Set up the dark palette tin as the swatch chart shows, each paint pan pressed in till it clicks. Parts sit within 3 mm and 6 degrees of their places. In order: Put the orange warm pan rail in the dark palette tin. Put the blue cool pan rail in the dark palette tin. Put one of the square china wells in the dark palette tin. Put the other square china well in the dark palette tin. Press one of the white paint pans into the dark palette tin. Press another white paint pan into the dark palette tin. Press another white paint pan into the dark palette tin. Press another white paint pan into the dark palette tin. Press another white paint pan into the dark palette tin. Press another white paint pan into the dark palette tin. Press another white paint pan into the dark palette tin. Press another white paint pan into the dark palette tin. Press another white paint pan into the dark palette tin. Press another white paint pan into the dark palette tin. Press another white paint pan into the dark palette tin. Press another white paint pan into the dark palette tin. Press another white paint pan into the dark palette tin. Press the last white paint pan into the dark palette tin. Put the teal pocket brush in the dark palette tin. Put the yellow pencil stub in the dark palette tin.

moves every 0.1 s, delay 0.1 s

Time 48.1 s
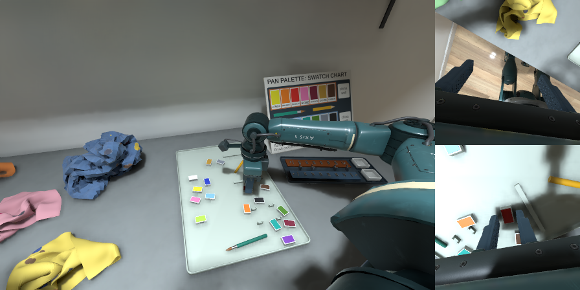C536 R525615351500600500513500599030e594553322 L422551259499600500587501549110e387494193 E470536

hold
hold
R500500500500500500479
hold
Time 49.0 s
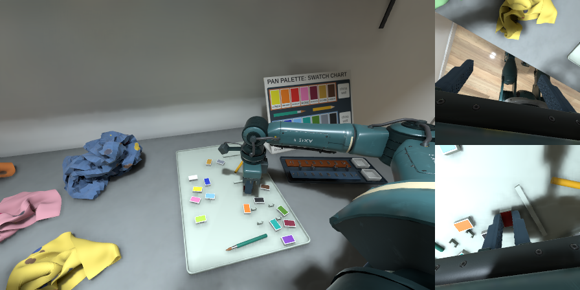C536 R525616352500600500513500599018e594553322 L422551259499600500587501549110e387494193 E470536

R502483501500501500500
R512478506500506500500
R524478512500513500500
R538486519500523500500
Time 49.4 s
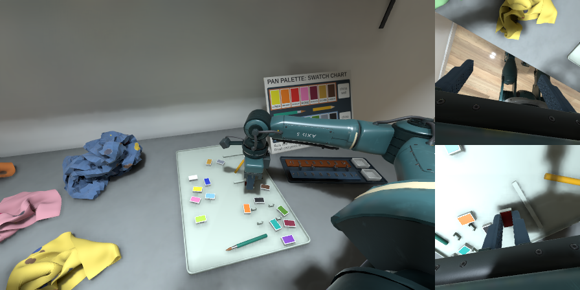C536 R528609353500600500519500598018e598550320 L422551259499600500587501549110e387494193 E470536

R548495525500531500500
R552500526500534500500
R550500525500534499500
R548500525500534499500
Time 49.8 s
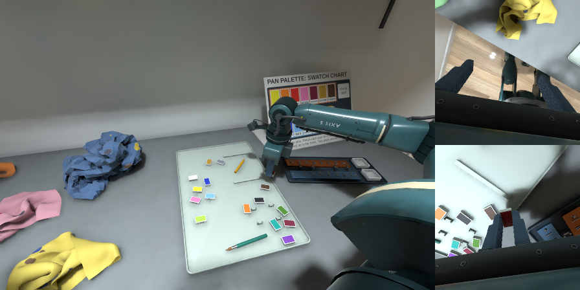C536 R549607363499600500560501580018e606546312 L422551259499600500587501549110e387494193 E470536

R547500524501534499500
R548500524501534500500
R549500525501534500500
R550501526500533500500
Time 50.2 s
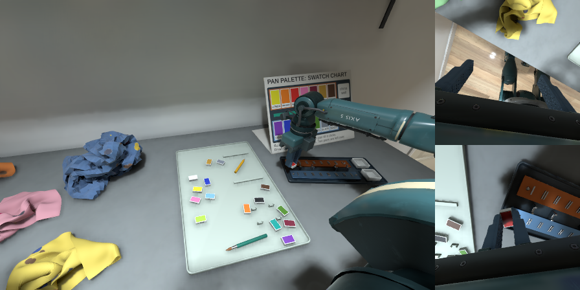C536 R569607374499600500591500540018e608545309 L422551259499600500587501549110e387494193 E470536

R548503525500531499500
R536510519500524499500
R521515511501516499500
R509511505501508499500
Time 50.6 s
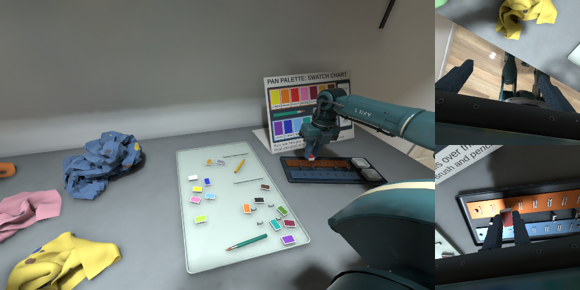C536 R587610382499600499600501500018e607546310 L422551259499600500587501549110e387494193 E470536

hold
R500501500
hold
hold
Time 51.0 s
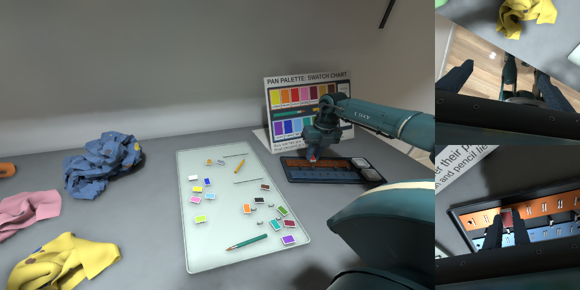C536 R589612383500600500600500496018e607546311 L422551259499600500587501549110e387494193 E470536

R499501498
R498503497
R498505498
R499505500
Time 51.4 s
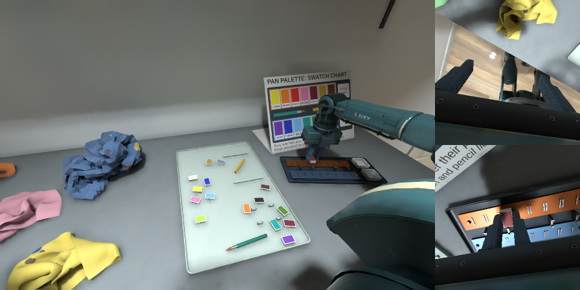C536 R588613382500600500600500496018e607546310 L422551259499600500587501549110e387494193 E470536

R500505500
R500505500
R500505500
R500505500
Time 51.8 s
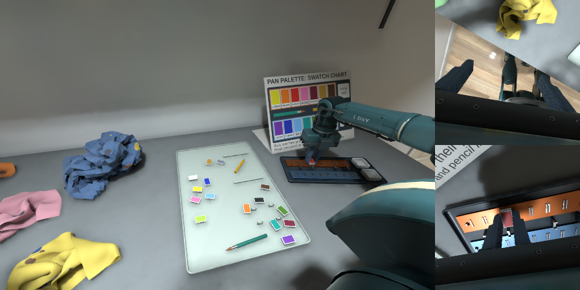C536 R588615382500600500600500496018e607547310 L422551259499600500587501549110e387494193 E470536

R500507500
R500509500
R500511500499500500500
R500501501500500500500
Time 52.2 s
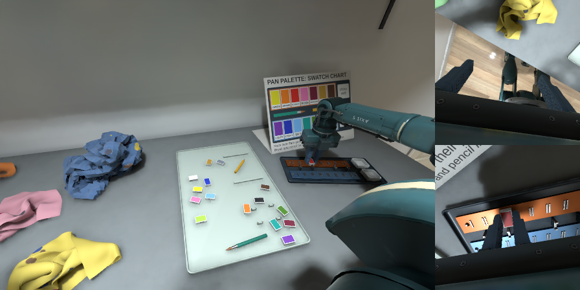C535 R588615383500600501600500496018e607547311 L422551259499600500587501549110e387494193 E470536

hold
R500501500500500500500
hold
hold
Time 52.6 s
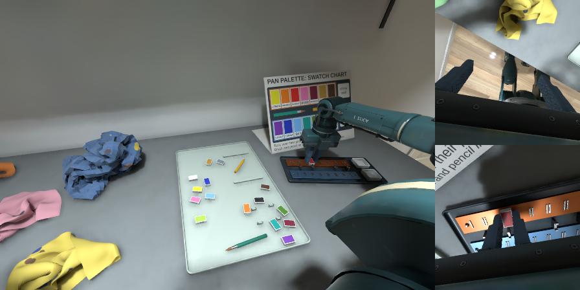C535 R588615383500600501600500496018e607547310 L422551259499600500587501549110e387494193 E470536

hold
R500501499499500500510
R500501499499500500506
R499499500
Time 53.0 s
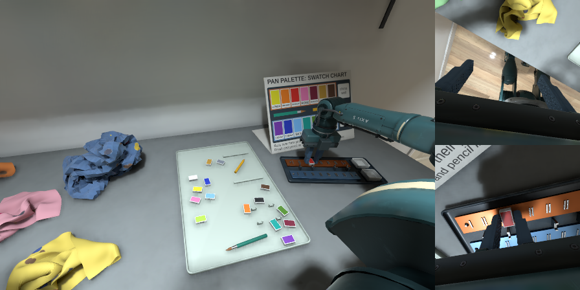C536 R588615382499600500600501496024e607547311 L422551259499600500587501549110e387494193 E470536

R499493500
R498485499500499500500
R487483490500493500500
R472487479500486500500
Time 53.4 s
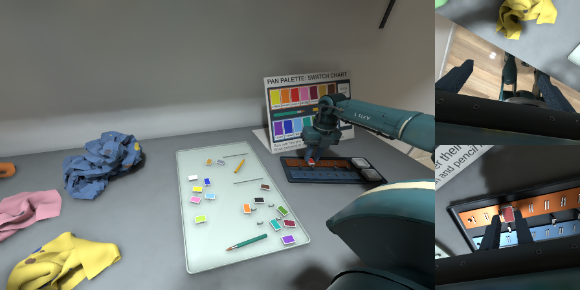C536 R586610381499600500600501500024e608545309 L422551259499600500587501549110e387494193 E470536

R459493469500476500500
R452497463500468500517
R449500461500463500500
R451500462499462500500
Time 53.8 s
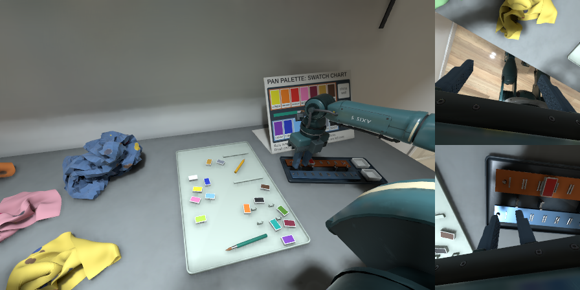C536 R566608366500600501591499542037e611543306 L422551259499600500587501549110e387494193 E470536

R452501464499463500500
R452501465499463501500
R453500465499463501500
R452500463499463500500
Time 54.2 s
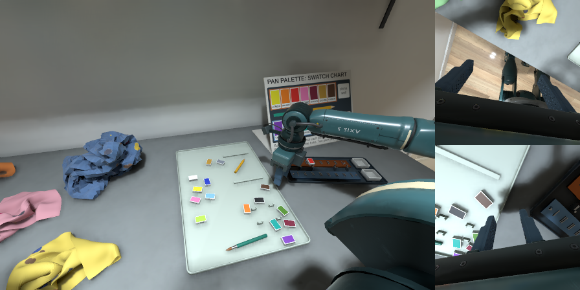C536 R546608351500600500555500584041e608546309 L422551259499600500587501549110e387494193 E470536

R451500463500464500500e482511520
R450500463499465501500
R458502469499472501500
R470504477499481500500
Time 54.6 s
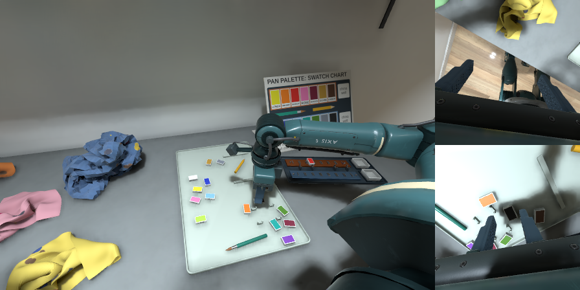C536 R526609336500600500508500600041e599551319 L422551259499600500587501549110e387494193 E470536

R484503488500490500500
hold
hold
hold
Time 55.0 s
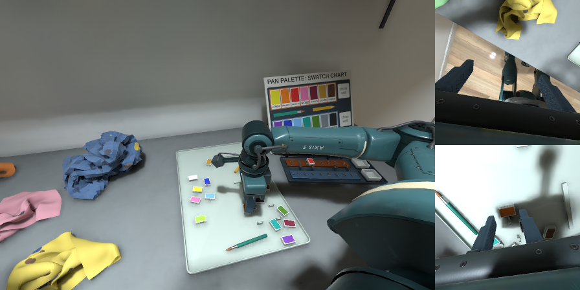C536 R521609333500600500499500600041e596553321 L422551259499600500587501549110e387494193 E470536

R500500500
R500501500
R500508500
R500516500500501500500
R500517499
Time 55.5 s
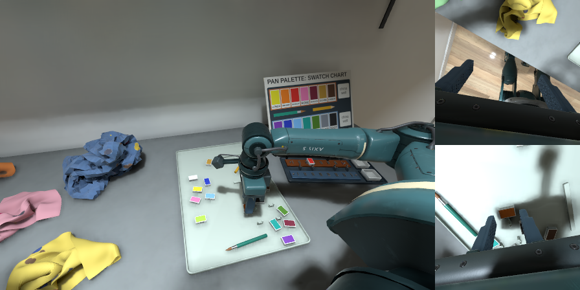C536 R521613333500600500500500600041e596554321 L422551259499600500587501549110e387494193 E470536

R500514499
R500508500
R500503500
hold
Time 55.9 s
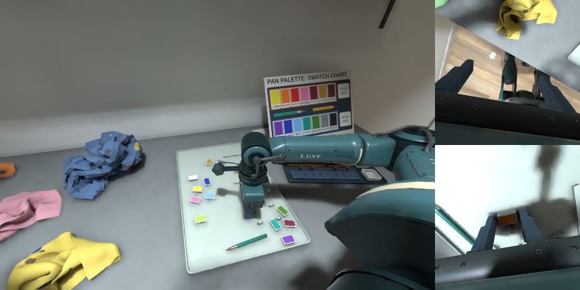C536 R521617333500600500500500600041e596555321 L422551259499600500587501549110e387494193 E470536

R500500500500500500478
hold
hold
hold
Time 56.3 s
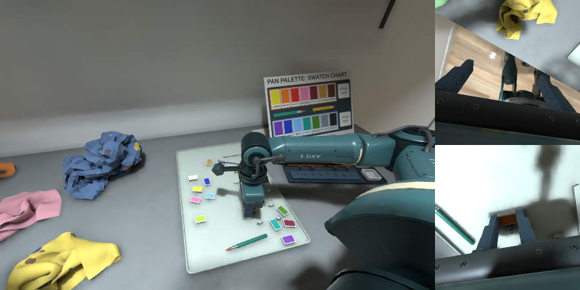C536 R521617333500600500500500600029e596555321 L422551259499600500587501549110e387494193 E470536

hold
hold
R500492500
R501483501
R509477508
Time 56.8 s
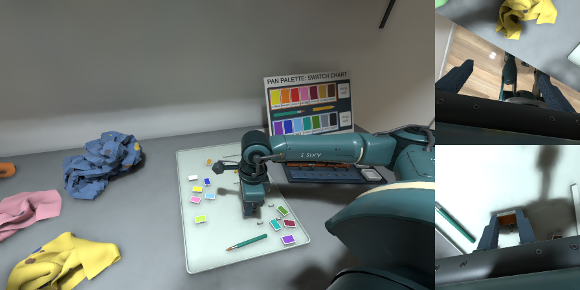C536 R521613333500600500500500600029e596554321 L422551259499600500587501549110e387494193 E470536

R520477517
R534485529
R544495537500501500500
R549500541
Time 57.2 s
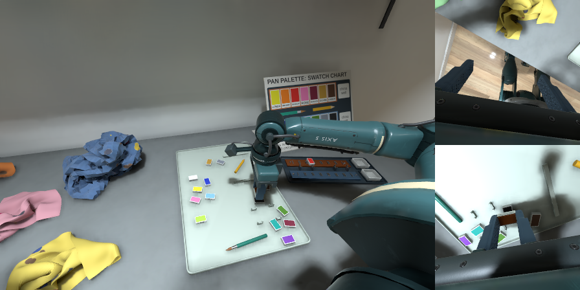C536 R535607344500600500501500600029e604548314 L422551259499600500587501549110e387494193 E470536

R550500541500501500500
R549500541
R549500541500501499500
R549500542
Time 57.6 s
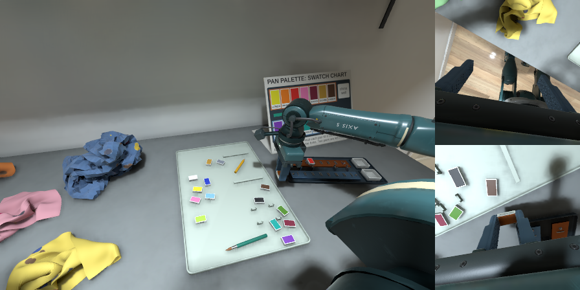C536 R556607362500600499502501600029e609545308 L422551259499600500587501549110e387494193 E470536

R549500542501501500500
R548502541501501500500
R545504538
R531511527
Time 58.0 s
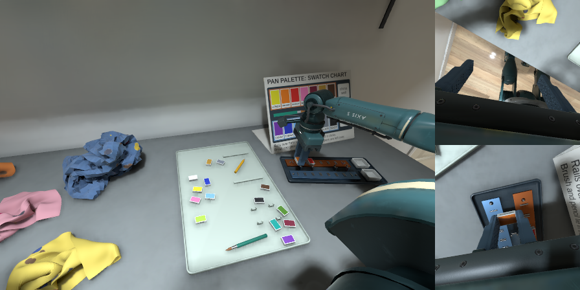C536 R577607379499600500503500600029e608546310 L422551259499600500587501549110e387494193 E470536

R517517515
R506513506
hold
hold
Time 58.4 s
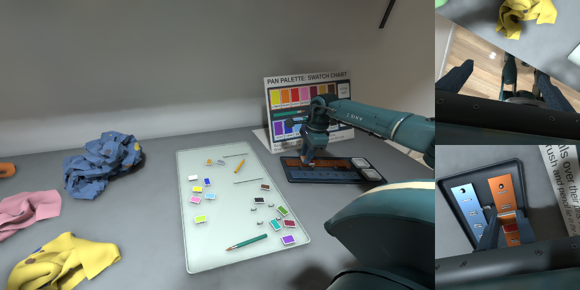C536 R582612383500600500503500600029e606548312 L422551259499600500587501549110e387494193 E470536

R500500500
hold
R500502500500501500500
R499504501
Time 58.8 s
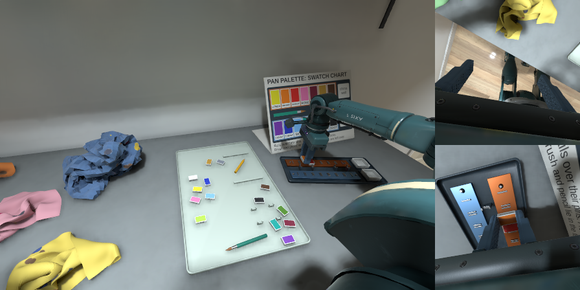C536 R582612383500600500504500600029e606548312 L422551259499600500587501549110e387494193 E470536

R499506501
R499506500
R500505500
R500505500
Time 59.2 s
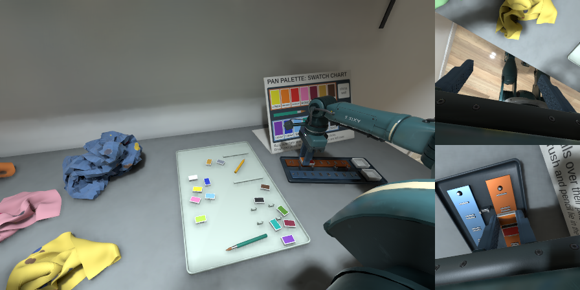C536 R581615383500600500504500600029e606548312 L422551259499600500587501549110e387494193 E470536

R500505500
R500507500
R500509500
R500511500e499499501
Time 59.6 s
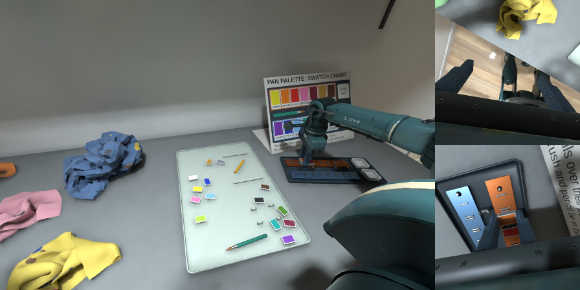C535 R582615383500600501504499600029e606549313 L422551259499600500587501549110e387494193 E470536

R500501501500500500500
hold
R500501500500500500500
hold
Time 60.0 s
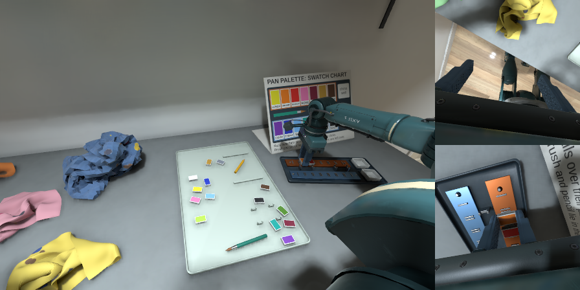C535 R581615383500600501504499600029e606548312 L422551259499600500587501549110e387494193 E470536

hold
hold
R500501500500500500510
R500501500499500500506
hold
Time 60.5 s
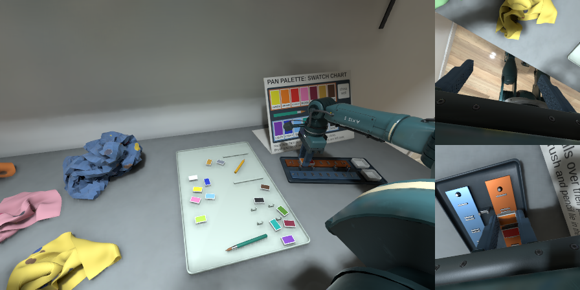C536 R581616383500600500504500600035e605548312 L422551259499600500587501549110e387494193 E470536

R500499500
hold
R500493500
R499486499
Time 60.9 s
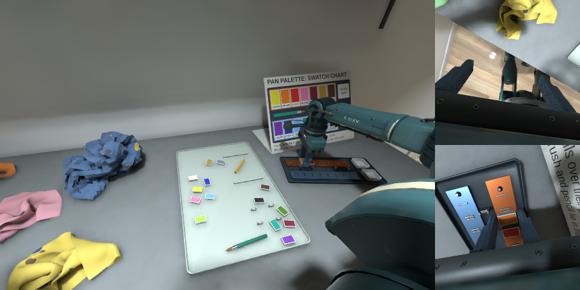C536 R581615383500600500504500600035e605548312 L422551259499600500587501549110e387494193 E470536

R489483495
R474485488
R459491482
R449497477500501500495
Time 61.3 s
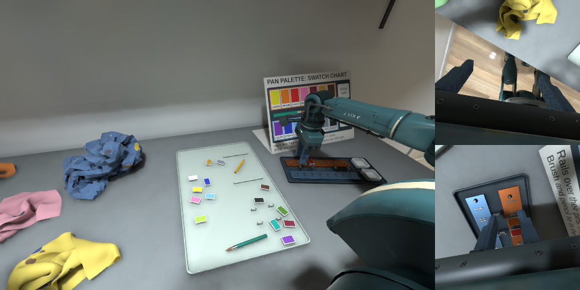C536 R571608378500600500504500600035e606547312 L422551259499600500587501549110e387494193 E470536

R443500474
R442500474
R442500474500501500500
R442500474
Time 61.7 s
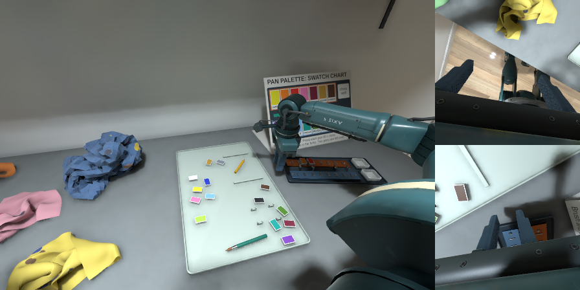C536 R546608368500600500506500600030e602550316 L422551259499600500587501549110e387494193 E470536

R443500474
R442500474
R443500474500501500500
R443501474
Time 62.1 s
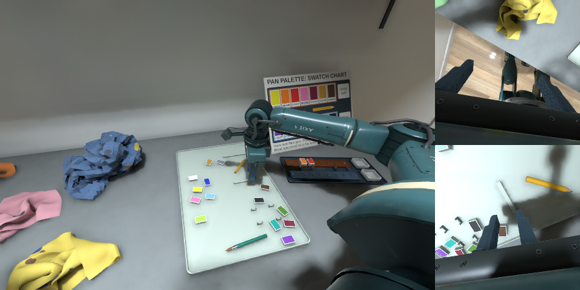C536 R522608356500600500507500600030e590556325 L422551259499600500587501549110e387494193 E470536

R443501474
R445500475500501501500
R456501480
R469503486
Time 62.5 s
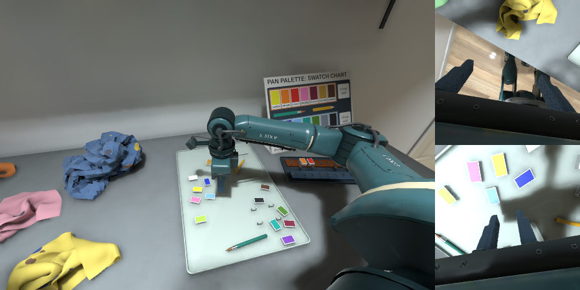C536 R499609346500600500508500600030e573561332 L422551259499600500587501549110e387494193 E470536

R483503493
hold
R500500500
hold
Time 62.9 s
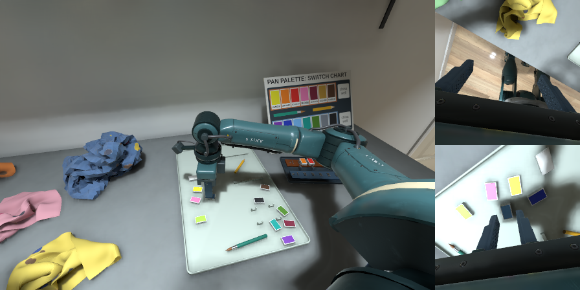C536 R495609344500600500508500600030e569562333 L422551259499600500587501549110e387494193 E470536

R500501500
R500507499
R500515499
R500517499500501500500
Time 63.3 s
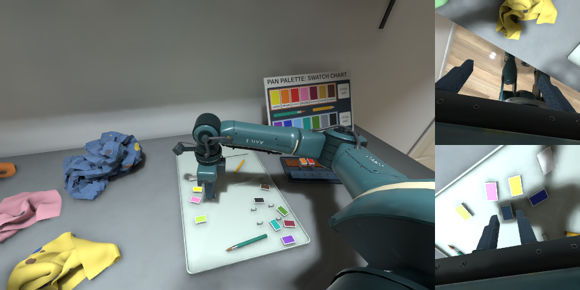C536 R495612344500600500508500600030e569564333 L422551259499600500587501549110e387494193 E470536

R500514499
R500509500
R500504500
hold
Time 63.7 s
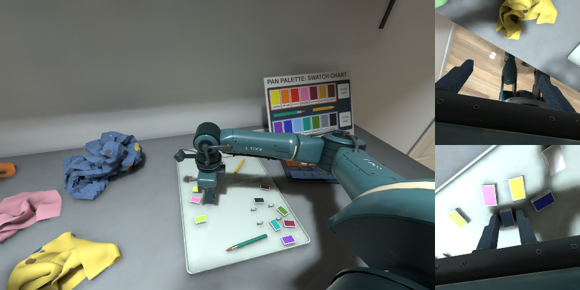C536 R495617344500600500509500600030e569565332 L422551259499600500587501549110e387494193 E470536

R500500500500500500479
hold
hold
hold
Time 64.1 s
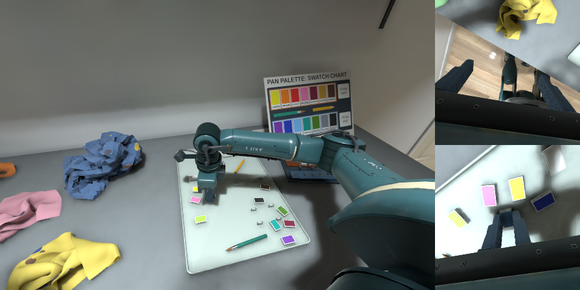C536 R495617344500600500509500600018e569565332 L422551259499600500587501549110e387494193 E470536

hold
hold
R500491500
R502483500500501500500
R514478503500505500500
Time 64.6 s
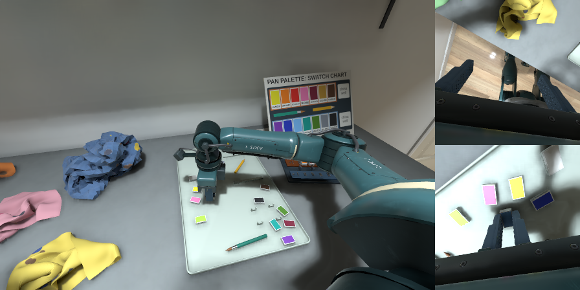C536 R495613344500600500510500600018e569564332 L422551259499600500587501549110e387494193 E470536

R528478507500511499500
R545486512500519500500
R558495515499525500500
R564500516499528500500
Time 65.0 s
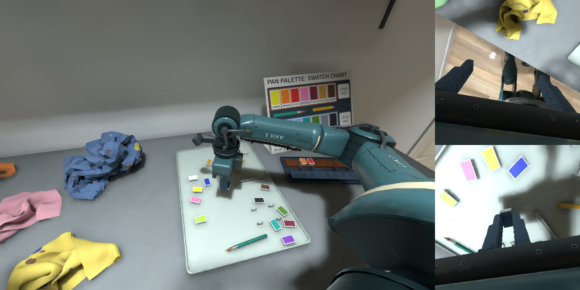C536 R513607349500600500535500594018e585558327 L422551259499600500587501549110e387494193 E470536

R564500516500530500500
R563500516500531499500
R564500517500532499500
R563500517500532499500
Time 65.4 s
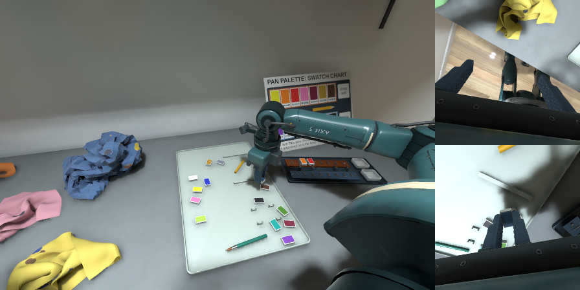C536 R540607355500600500573500569018e603550314 L422551259499600500587501549110e387494193 E470536

R564499516500533499500
R564499516500532500500
R564500516501531500500
R563502516501529499500
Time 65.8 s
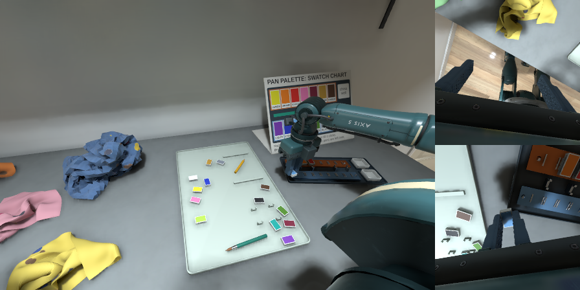C536 R568607362500600500596500527018e613541303 L422551259499600500587501549110e387494193 E470536

R558504515500525499500
R543510511500519500500
R525515507500513500500
R511512503500507499500
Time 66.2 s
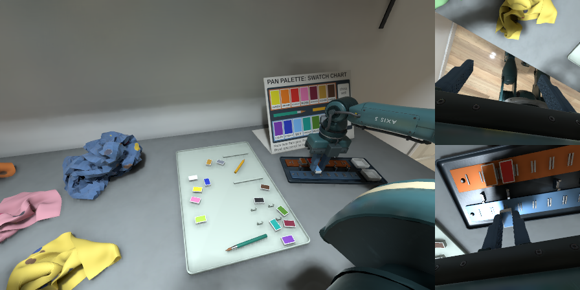C536 R587611367500600500600500497018e615538299 L422551259499600500587501549110e387494193 E470536

hold
hold
hold
hold
R499502500
